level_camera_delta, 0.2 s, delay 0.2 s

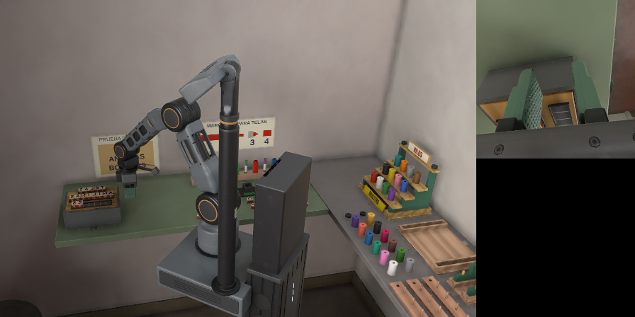R -385 972 1538, 0 100 -1, 23 -1 -97, 33. Base. Camera 1095, 1 47 88, 100 -3 0

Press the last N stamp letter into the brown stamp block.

R618499522501501500500
